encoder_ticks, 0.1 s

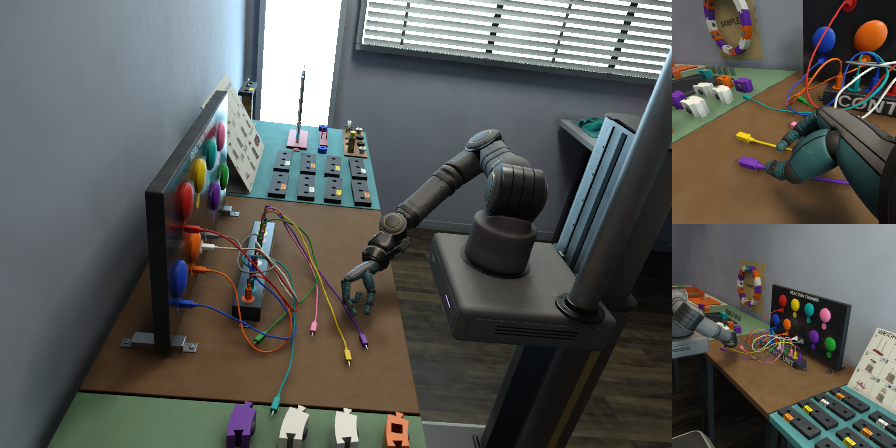R joints 100 88 51 133 -38 16 -25, 337 51 44, -16 75 -64, 98 20 0, 8, tips 12 25 105, 13 54 105, 5 37 62. Torso joints 589. Base. Camera 488 941 734, -7 -88 -48, -99 2 12
3187,3044,2630,3561,1617,2226,1765,8,12,25,105,13,54,105,5,37,62,589,0,0,2048

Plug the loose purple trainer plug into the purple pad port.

3170,3053,2611,3563,1610,2196,1766,8,12,25,105,13,54,105,5,37,62,589,0,0,2048
